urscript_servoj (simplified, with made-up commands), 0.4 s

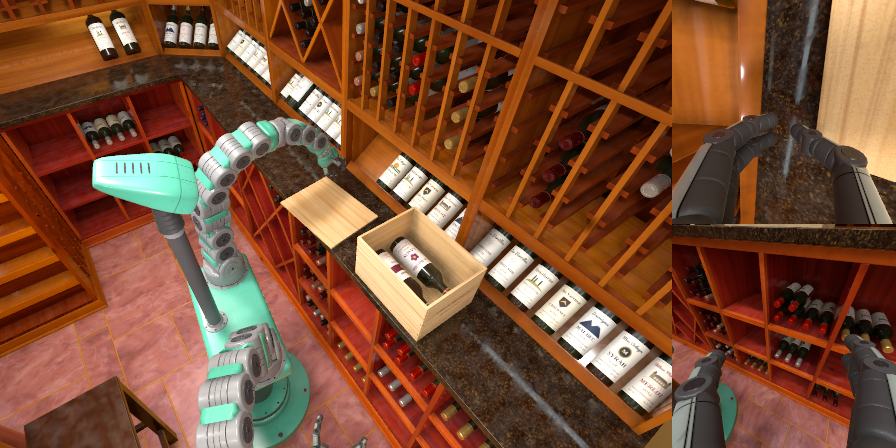R joints 98 13 10 27 27 29 -67, 197 -557 918, 79 50 -35, 56 -82 9, 126, tips 0 -75 146, 12 74 147, -12 74 147. L joints 18 2 -7 25 21 16 -10, 621 319 1113, 48 8 -87, -85 -20 -49, 14, tips 0 16 145, 12 -15 146, -12 -15 147. Camera 35 -849 2206, 30 60 -74, 90 -44 0
right: servoj([1.7032, 0.2328, 0.1782, 0.4782, 0.4646, 0.5005, -1.1755])
right: rq_move(0)
right: set_thumb([0.000, -0.075, 0.146])
right: set_index([0.012, 0.074, 0.147])
right: set_middle([-0.012, 0.074, 0.147])
left: servoj([0.3103, 0.0339, -0.1195, 0.4286, 0.3600, 0.2773, -0.1769])
left: rq_move(228)
left: set_thumb([0.000, 0.016, 0.145])
left: set_index([0.012, -0.015, 0.146])
left: set_middle([-0.012, -0.015, 0.147])

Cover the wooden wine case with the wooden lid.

left: servoj([0.3334, 0.0349, -0.1099, 0.4401, 0.3362, 0.2554, -0.2021])
left: rq_move(227)
left: set_middle([-0.012, -0.015, 0.146])
